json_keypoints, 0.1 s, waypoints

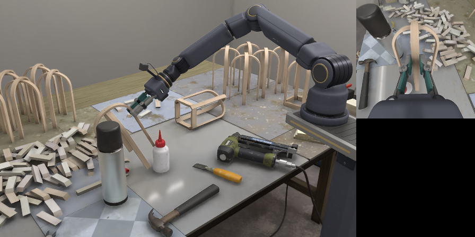R 519 431 225, -7 83 -55, 100 7 -2, 16. Camera -546 820 736, 80 -42 -44, -47 -88 -1
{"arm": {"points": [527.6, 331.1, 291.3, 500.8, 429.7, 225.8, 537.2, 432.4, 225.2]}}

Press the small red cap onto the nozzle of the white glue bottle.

{"arm": {"points": [528.2, 320.1, 291.7, 509.4, 419.5, 226.2, 529.4, 421.0, 225.9]}}
